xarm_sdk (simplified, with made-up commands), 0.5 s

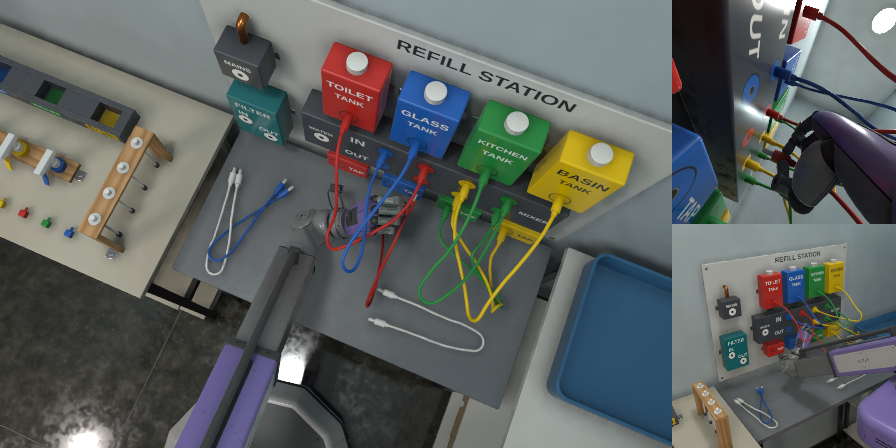R 703 -243 974, 22 -98 -2, -1 -2 100, 0, tips 17 36 105, 19 58 104, 7 33 70, -8 28 64, -17 31 56. Base. Camera 377 -174 2017, 25 6 -97, 23 -97 -1
arm.set_servo_cartesian([703.4, -243.5, 974.5, 90.9, -0.9, 12.5])
arm.set_gripper_position(0)
arm.move_thumb(16.6, 36.3, 105.3)
arm.move_index(19.3, 57.7, 103.8)
arm.move_middle(7.0, 32.5, 69.6)
arm.move_ring(-8.3, 28.3, 64.4)
arm.move_little(-16.6, 31.4, 55.7)
base.move(0.0, 0.0, 0.0)

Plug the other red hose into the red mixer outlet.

arm.set_servo_cartesian([721.7, -251.4, 988.2, 80.5, 3.7, 12.0])
arm.set_gripper_position(1)
arm.move_thumb(21.1, 58.9, 86.3)
arm.move_index(24.8, 36.2, 84.8)
arm.move_middle(6.9, 32.5, 69.8)
arm.move_ring(-8.4, 28.4, 62.2)
arm.move_little(-16.3, 31.4, 55.7)
